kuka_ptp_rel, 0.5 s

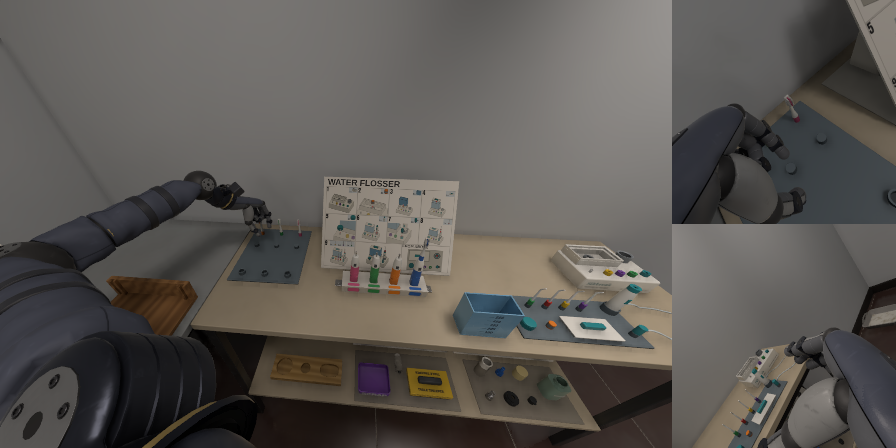R joints -37 32 77 129 99 -56 54, 338 -470 290, 71 67 -21, 69 -72 3, 96, tips 15 -12 123, 21 106 124, 4 106 125, -13 107 122, -28 104 102. L joints 118 100 -117 89 101 -54 1, 455 576 130, 4 -28 -96, -98 -18 1, 20, tips 15 -23 124, 15 -71 126, 6 -44 74, -10 -40 66, -21 -39 60. Torso joints 639. Base. Head 36 36. Camera 121 51 566, 66 47 -59, 58 -81 0

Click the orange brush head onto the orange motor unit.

L: PTP_REL {A1 -4.94, A2 -3.23, A3 -4.13, A4 -2.40, A5 -34.24, A6 7.97, A7 62.49}
L: GRIP(19.4)
